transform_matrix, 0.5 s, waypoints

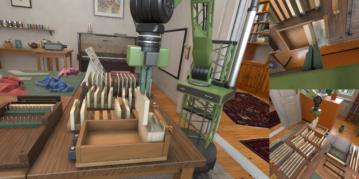R 927 203 194, 0 0 -100, -85 53 0, 2. Base. Camera 1241 493 346, -65 -69 -31, -74 67 7
matrix: -0.531 -0.847 -0.002 0.927 -0.847 0.531 0.000 0.203 0.002 0.002 -1.000 0.194; gripper: 0.002
base: 0.000 0.000 0.000

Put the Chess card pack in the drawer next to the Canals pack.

matrix: -0.531 -0.847 -0.002 0.927 -0.847 0.531 0.000 0.203 0.001 0.002 -1.000 0.144; gripper: 0.000
